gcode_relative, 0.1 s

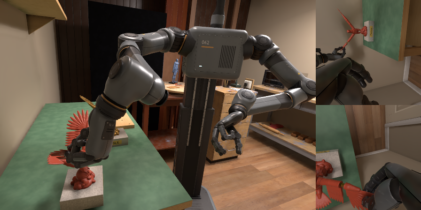R 651 -487 238, -24 -85 -48, 54 29 -79, 0, tips 16 38 123, 24 53 124, 6 51 124, -14 43 56. L 507 -41 177, 76 7 -65, -9 100 1, 40, tips 17 -18 123, 26 -75 124, 6 -75 125, -13 -40 66. Base. Camera 1025 -318 476, -96 5 -29, 3 100 7

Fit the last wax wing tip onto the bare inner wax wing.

T1 G91 G1 X-1.3 Y0.4 Z-0.8 A0.0 B0.0 C0.0 S0.5
T2 G91 G1 X0.0 Y0.0 Z0.0 A0.0 B0.0 C0.0 S40.4
